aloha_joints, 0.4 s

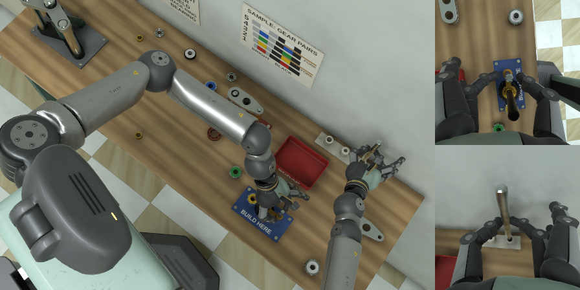R joints 43 36 -67 75 0 -18 152, 777 -175 145, 86 29 -43, 32 -95 0, 9, tips 0 -17 144, 23 78 145, 0 10 146, -23 81 144. L joints 68 13 -93 89 -55 -14 159, 466 -130 116, 1 -44 -90, -100 -3 0, 29, tips 0 25 145, 23 -84 142, 0 -22 147, -23 -84 142. Torso joints 876. Base. Camera 154 -229 1448, 22 26 -94, 76 -65 0
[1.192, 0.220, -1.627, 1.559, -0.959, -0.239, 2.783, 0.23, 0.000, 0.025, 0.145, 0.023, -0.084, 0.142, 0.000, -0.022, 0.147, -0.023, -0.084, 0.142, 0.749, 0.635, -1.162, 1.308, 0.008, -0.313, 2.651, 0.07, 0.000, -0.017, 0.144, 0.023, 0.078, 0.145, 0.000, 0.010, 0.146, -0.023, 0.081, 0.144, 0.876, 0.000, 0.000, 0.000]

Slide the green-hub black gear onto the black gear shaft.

[1.329, 0.308, -1.557, 1.729, -1.124, -0.158, 2.908, 0.50, 0.000, 0.043, 0.145, 0.023, -0.101, 0.130, 0.000, -0.040, 0.147, -0.023, -0.102, 0.129, 0.729, 0.708, -1.129, 1.570, 0.031, -0.568, 2.676, 0.00, 0.000, -0.002, 0.138, 0.023, 0.078, 0.145, 0.000, -0.012, 0.135, -0.023, 0.081, 0.144, 0.875, 0.000, 0.000, 0.000]
